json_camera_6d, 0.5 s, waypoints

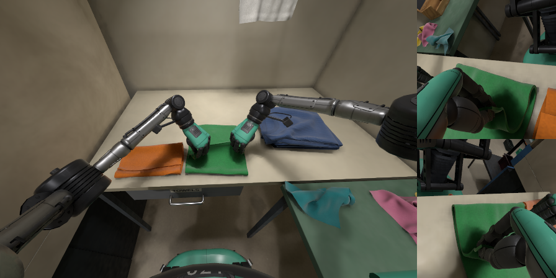R 139 48 593, -2 64 77, -72 52 -45, 0, tips 12 41 125, 21 51 126, 4 52 126, -13 46 121, -26 48 109. L -44 64 576, 0 64 77, -79 -48 40, 0, tips 13 -40 124, 21 -50 125, 2 -49 126, -12 -48 122, -27 -49 109. Base. Head -3 41. Camera 1346, 0 -70 -72
{"right": {"position": [0.139, 0.048, 0.593], "rotation": [0.691, 0.565, -0.451, -0.723, 0.521, -0.454], "gripper": 0.000, "thumb": [0.012, 0.041, 0.125], "index": [0.021, 0.051, 0.126], "middle": [0.004, 0.052, 0.126], "ring": [-0.013, 0.046, 0.121], "little": [-0.026, 0.048, 0.109]}, "left": {"position": [-0.044, 0.064, 0.576], "rotation": [-0.619, 0.605, -0.501, -0.785, -0.476, 0.396], "gripper": 0.000, "thumb": [0.013, -0.040, 0.124], "index": [0.021, -0.050, 0.125], "middle": [0.002, -0.049, 0.126], "ring": [-0.012, -0.048, 0.122], "little": [-0.027, -0.049, 0.109]}, "base": [0.000, 0.000, 0.000], "head": [-0.049, 0.719]}

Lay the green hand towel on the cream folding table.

{"right": {"position": [0.139, 0.047, 0.606], "rotation": [0.689, 0.568, -0.449, -0.724, 0.523, -0.450], "gripper": 0.000, "thumb": [0.019, 0.075, 0.108], "index": [0.019, 0.030, 0.117], "middle": [0.005, 0.042, 0.121], "ring": [-0.011, 0.043, 0.119], "little": [-0.027, 0.048, 0.109]}, "left": {"position": [-0.045, 0.064, 0.589], "rotation": [-0.620, 0.608, -0.496, -0.785, -0.478, 0.394], "gripper": 0.000, "thumb": [0.019, -0.071, 0.108], "index": [0.019, -0.032, 0.116], "middle": [0.005, -0.038, 0.120], "ring": [-0.012, -0.047, 0.122], "little": [-0.027, -0.048, 0.109]}, "base": [0.000, 0.000, 0.000], "head": [-0.048, 0.719]}
